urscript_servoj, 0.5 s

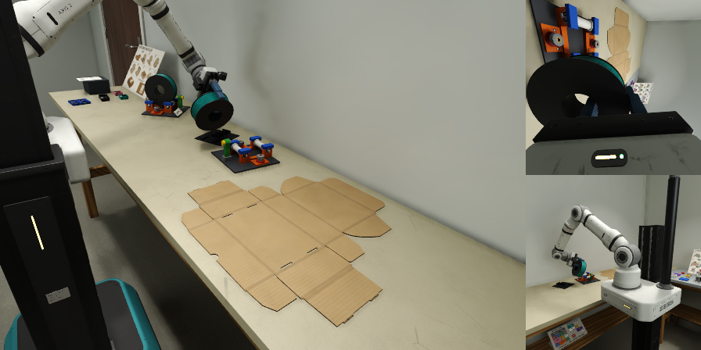R joints 74 50 92 -60 79 44, 28 -559 1002, -89 2 -45, -45 -16 88, 46. Torso joints 571. Base. Camera -932 -67 1294, 72 -52 -46, -56 -82 5
servoj([1.2834, 0.8686, 1.6085, -1.0440, 1.3851, 0.7635])
rq_move(149)
set_torso([0.571])
set_base([0.000, 0.000, 0.0000])

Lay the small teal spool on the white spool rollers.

servoj([1.4076, 1.1059, 1.3927, -1.3991, 1.6595, 1.2591])
rq_move(172)
